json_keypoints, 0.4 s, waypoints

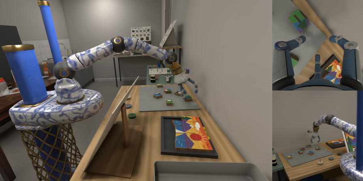R 772 109 90, 44 -6 -90, 24 -95 18, 73, tips 0 -45 146, 39 22 147, -39 22 147. Base. Camera 525 -754 448, -9 93 -35, 100 7 -6
{"arm": {"points": [720.0, 115.9, 197.3, 761.1, 153.6, 81.2, 783.8, 64.4, 97.9], "thumb": [0.0, -45.0, 146.4], "index": [38.7, 22.4, 146.8], "middle": [-38.6, 22.3, 146.5]}, "base": [0.0, 0.0, 0.000]}

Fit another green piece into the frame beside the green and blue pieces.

{"arm": {"points": [736.7, 189.1, 172.1, 790.8, 227.2, 61.6, 824.6, 144.1, 89.3], "thumb": [0.0, -44.4, 146.4], "index": [38.8, 22.9, 146.8], "middle": [-39.2, 22.8, 146.5]}}
